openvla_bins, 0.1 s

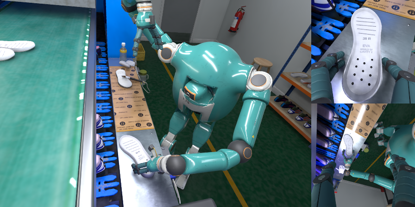R -33 -234 779, 6 88 46, 69 -38 62, 126, tips 0 -75 146, 12 74 147, -12 74 147. L -53 274 836, -54 23 81, 77 -27 58, 88, tips 0 53 146, 12 -52 147, -12 -52 147. Camera 761, 14 -77 -63

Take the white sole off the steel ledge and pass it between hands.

128 128 128 128 128 128 255 128 128 128 128 128 128 128 128 128 128 128 128 128 128 128 196 128 128 128 128 128 128 128 128 128
